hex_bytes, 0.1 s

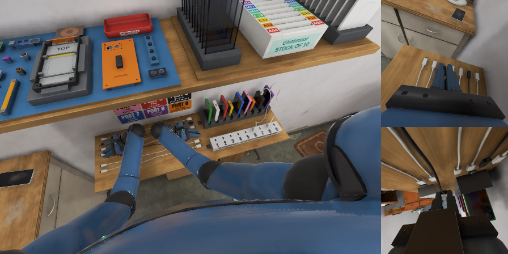R 32 779 428, 78 58 25, -24 -9 97, 15. L -414 777 313, -78 57 -25, -36 -8 93, 9. Base. Camera 839, 0 86 52, 100 0 0

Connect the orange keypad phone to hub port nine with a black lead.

7347CB7F67BC824910FFF7E48186B48257186CAFFF800800800
